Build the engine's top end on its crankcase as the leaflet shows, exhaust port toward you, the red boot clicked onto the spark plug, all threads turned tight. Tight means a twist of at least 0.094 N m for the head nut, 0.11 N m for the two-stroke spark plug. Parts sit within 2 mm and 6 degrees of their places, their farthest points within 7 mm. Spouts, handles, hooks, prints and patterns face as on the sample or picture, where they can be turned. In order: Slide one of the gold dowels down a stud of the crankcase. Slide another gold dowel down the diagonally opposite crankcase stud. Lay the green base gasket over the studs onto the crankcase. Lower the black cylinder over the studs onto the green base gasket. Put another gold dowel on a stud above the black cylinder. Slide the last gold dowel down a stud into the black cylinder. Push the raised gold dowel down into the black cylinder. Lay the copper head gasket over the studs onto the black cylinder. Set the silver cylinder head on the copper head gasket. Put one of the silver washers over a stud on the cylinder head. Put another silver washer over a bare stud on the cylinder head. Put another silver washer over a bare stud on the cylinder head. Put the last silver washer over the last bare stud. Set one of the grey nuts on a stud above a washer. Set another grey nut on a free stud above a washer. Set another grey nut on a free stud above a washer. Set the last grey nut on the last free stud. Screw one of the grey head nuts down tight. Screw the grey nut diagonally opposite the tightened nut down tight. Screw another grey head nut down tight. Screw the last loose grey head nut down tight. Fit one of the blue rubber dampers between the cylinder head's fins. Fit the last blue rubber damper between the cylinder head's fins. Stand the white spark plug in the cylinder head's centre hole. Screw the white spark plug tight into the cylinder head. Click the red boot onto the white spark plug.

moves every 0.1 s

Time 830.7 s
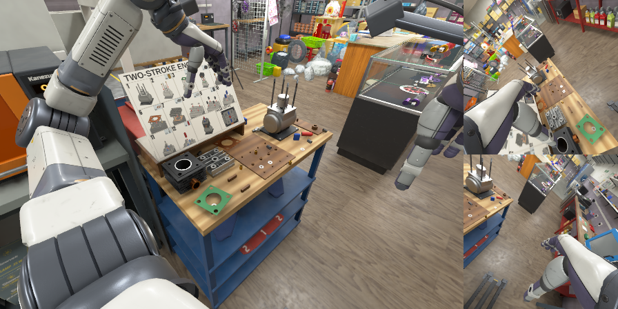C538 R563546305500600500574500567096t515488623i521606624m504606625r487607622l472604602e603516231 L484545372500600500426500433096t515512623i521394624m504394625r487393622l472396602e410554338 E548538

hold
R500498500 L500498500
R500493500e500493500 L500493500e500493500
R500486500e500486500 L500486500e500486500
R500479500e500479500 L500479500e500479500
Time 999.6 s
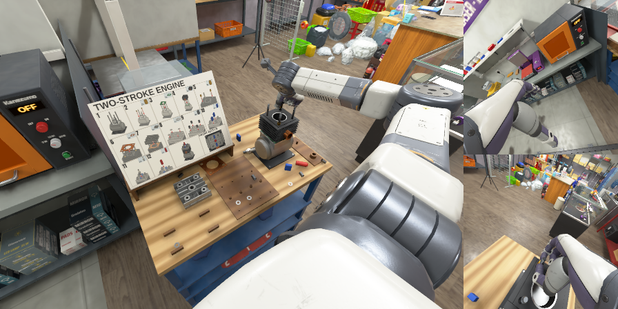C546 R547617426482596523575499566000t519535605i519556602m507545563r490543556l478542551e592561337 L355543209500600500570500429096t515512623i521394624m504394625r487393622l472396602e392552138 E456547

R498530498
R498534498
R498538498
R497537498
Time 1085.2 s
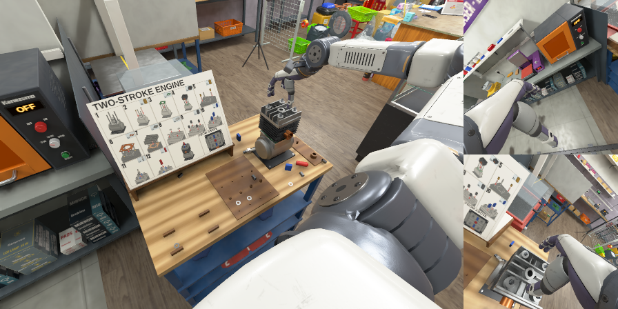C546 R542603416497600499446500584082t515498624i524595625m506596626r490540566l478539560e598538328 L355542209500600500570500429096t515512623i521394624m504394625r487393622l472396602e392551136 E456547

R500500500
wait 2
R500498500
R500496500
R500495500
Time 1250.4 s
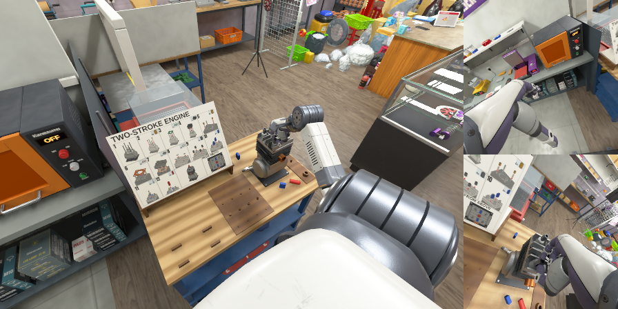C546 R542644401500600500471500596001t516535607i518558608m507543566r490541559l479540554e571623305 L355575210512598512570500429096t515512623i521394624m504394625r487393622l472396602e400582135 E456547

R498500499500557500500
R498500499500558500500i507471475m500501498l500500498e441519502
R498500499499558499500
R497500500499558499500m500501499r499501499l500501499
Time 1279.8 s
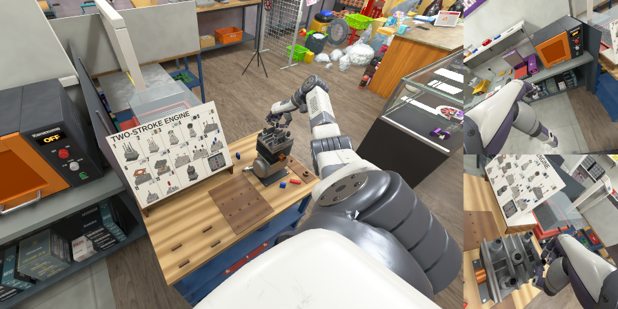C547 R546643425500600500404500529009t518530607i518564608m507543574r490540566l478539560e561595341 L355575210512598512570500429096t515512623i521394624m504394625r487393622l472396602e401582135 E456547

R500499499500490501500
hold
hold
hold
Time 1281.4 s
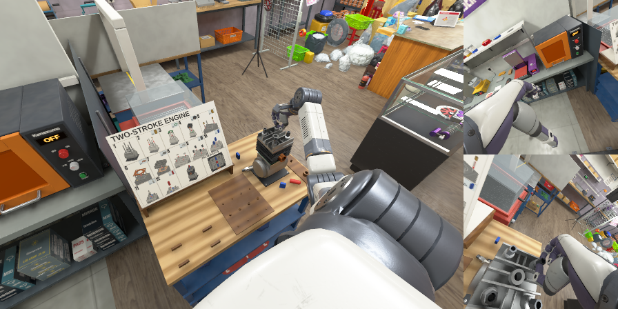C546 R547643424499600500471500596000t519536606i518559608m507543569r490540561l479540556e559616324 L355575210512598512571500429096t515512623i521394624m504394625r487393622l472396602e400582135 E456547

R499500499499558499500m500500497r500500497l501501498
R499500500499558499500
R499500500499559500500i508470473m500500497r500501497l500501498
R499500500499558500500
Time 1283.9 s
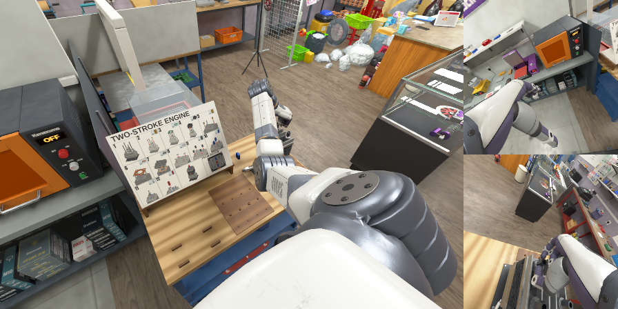C547 R547643424500600500594500534010t519529607i517565608m507544565r490542558l478541552e527609335 L355575210512598512570500429096t515512623i521394624m504394625r487393622l472396602e401582135 E456547

R501499500501442500500m500499508r500498507l501498506
R501499501501441500500t499500500m500500506
R501500502501441500500m499500505r500500503l500500503e544516478
R500500502500442500500r500500502l500500502
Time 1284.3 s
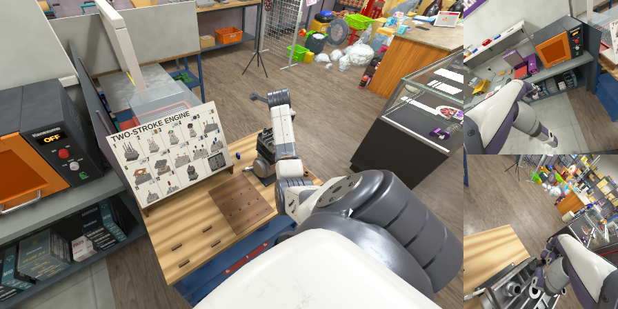C546 R547643424500600500552500586011t518528607i518565608m506543572r490541563l479540557e540620324 L355575210512598512570500429096t515512623i521394624m504394625r487393622l472396602e401582135 E456547

R500500502500442501500t500501500r500500502l500500502
R500499502500442501500
R500499502500441501500r500500502
R499499502500441501500
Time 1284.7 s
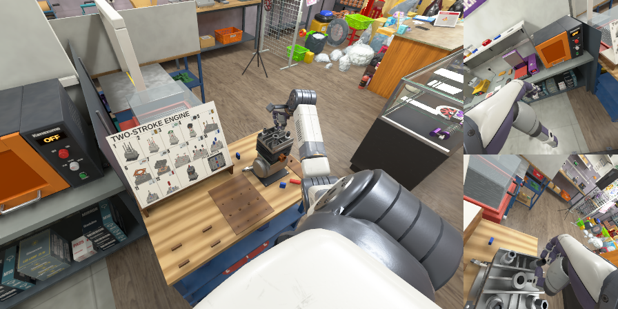C546 R547643424501600499478501597010t517529607i518565608m506543574r490541565l478540559e557617323 L355575210512598512570500429096t515512623i521394624m504394625r487393622l472396602e400582135 E456547

R498500502500442502500
R499500502500442502500e512463533
R499499501500444502500
R499498501500450501500
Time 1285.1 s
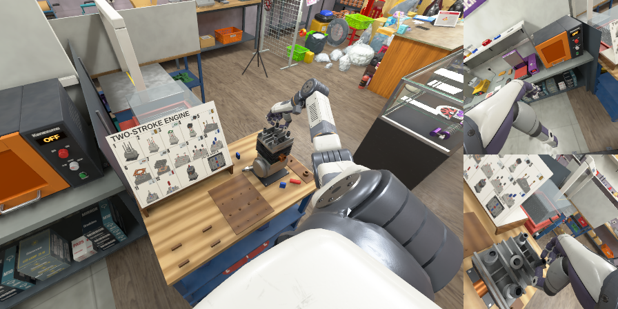C547 R546643425500600500412500548010t517529607i518565608m506543574r490541566l478540559e563604334 L355575210512598512570500429096t515512623i521394624m504394625r487393622l472396602e400582135 E456547

R499499500500460501500
R500499499500476500500
hold
R501500499500498500500
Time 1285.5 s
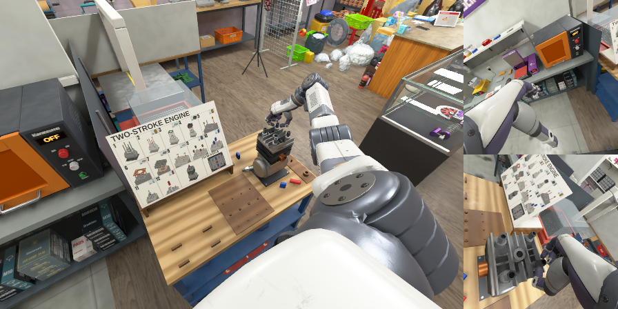C547 R546643425500600500402500521010t517529607i518565608m506543574r490541566l478540559e560592344 L355575210512598512570500429096t515512623i521394624m504394625r487393622l472396602e401582135 E456547

hold
hold
hold
R500500501500501500500t500505500i500494500
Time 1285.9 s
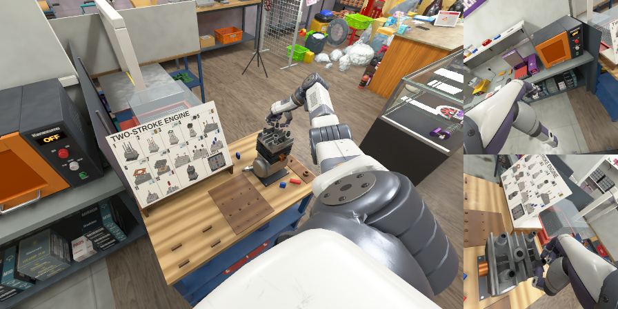C547 R546643425500600500402500521010t517529607i518565608m506543574r490541566l478540559e560591344 L355575210512598512570500429096t515512623i521394624m504394625r487393622l472396602e400582135 E456547

hold
R500500500500502500500i500494499
R500500499500504500500i501494499
R500500500500514500500t500497499i500499499
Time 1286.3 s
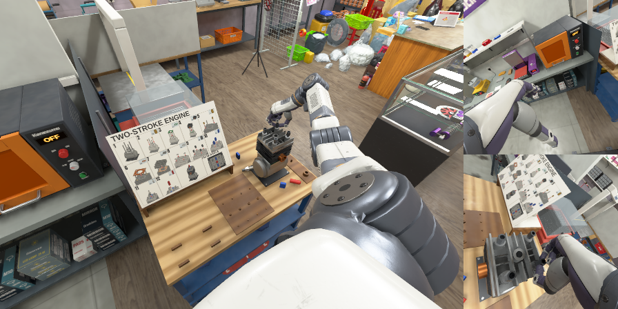C547 R546643425499600500403500525003t517533607i518558609m506543574r490541566l478540559e561592343 L355575210512598512570500429096t515512623i521394624m504394625r487393622l472396602e400582135 E456547

R500500500500526500500t501510494i502488493m500500499r500500498l501500499
R501500499500541500500t503522485i505479484m501500497r500500497l501500498
R502500499500551500500t505530478i507473476l501500497e503545461
R501500498500557500500m500500497r500500497
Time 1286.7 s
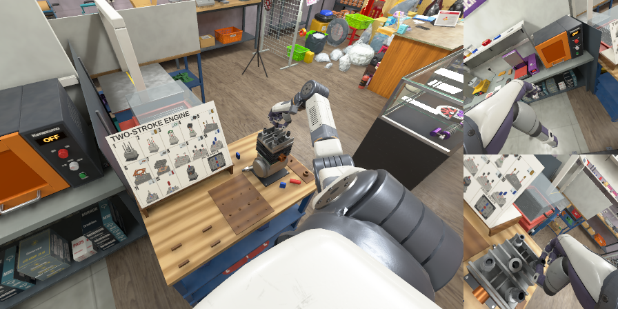C547 R547643425500600500430500572001t518535606i518558608m507543571r490540564l479540557e564606332 L355575210512598512570500429096t515512623i521394624m504394625r487393622l472396602e400582135 E456547

R501500498500558500500t504530477i507471475m500500497r500500497l500500498
R500500498500559500500t504529477i508470474m500500497r500500497l500500498e477529477
R499500499500559500500m500500497r500500497l500500498
R499500499499559500500
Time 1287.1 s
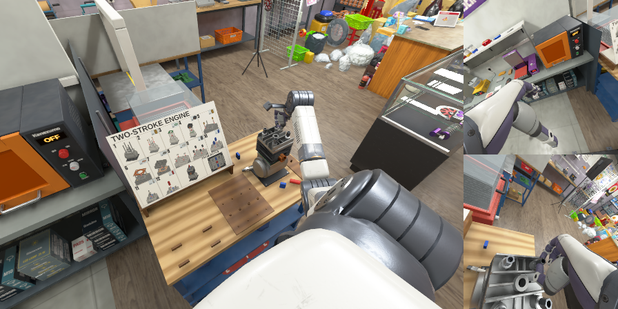C546 R547643424499600500500500600000t518536606i518559608m507543567r490540560l479540554e556618322 L355575210512598512570500429096t515512623i521394624m504394625r487393622l472396602e401582135 E456547

R499500500499558500500m500500497r500501497l500501498
R499500500499558499500
R499500500499558499500
R499500500499559499500m500501498r500501498l500501498
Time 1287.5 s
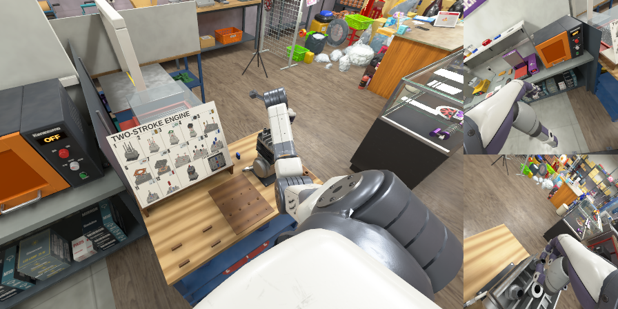C546 R547643424499600500562500578000t518536606i518559608m507543565r490541558l479541553e540619325 L355575210512598512570500429096t515512623i521394624m504394625r487393622l472396602e401582136 E456547

R499500501499558500500
R499500501499559500500
R499500501499557500500m500501499r499501499
R500500501499550500500
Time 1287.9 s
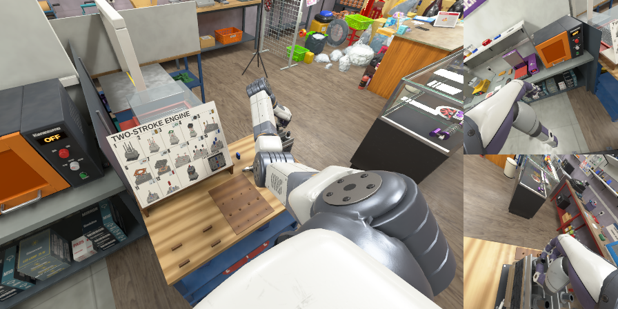C546 R547643423499600501600501505001t518536606i518559608m507545563r490542556l478542551e526607337 L355575210512598512570500429096t515512623i521394624m504394625r487393622l472396602e401582136 E456547

R500500501499540500500
R501500501499524500500
hold
hold
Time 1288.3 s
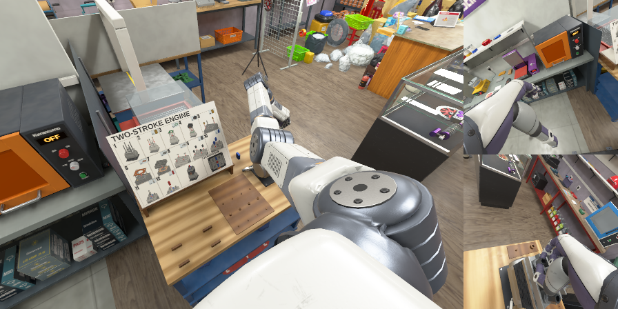C546 R547643423500600501597500477001t518536606i518559608m507545562r490542556l478542551e524595345 L355575210512598512570500429096t515512623i521394624m504394625r487393622l472396602e401582135 E456547

hold
R501500500500500500500
hold
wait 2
R501500501499499501500t503525481i507472478
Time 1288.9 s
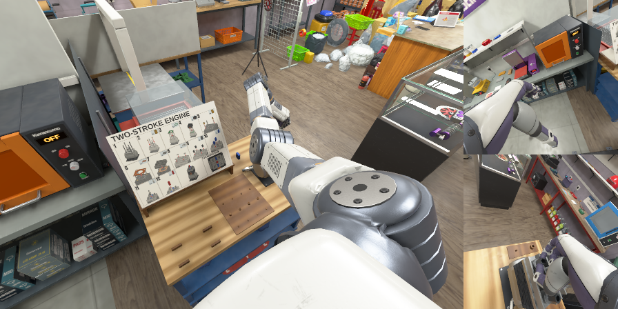C546 R546643423501600501597500477001t518536606i518559608m507545562r490542556l478542551e523595345 L355575210512598512570500429096t515512623i521394624m504394625r487393622l472396602e401582135 E456547

R502500501499497501500t501512494i503486493
R502500501499486501500t500499500i500501500
R502500501499473501500t500497500i500503500
R502500502500458500500t500495500i499506499
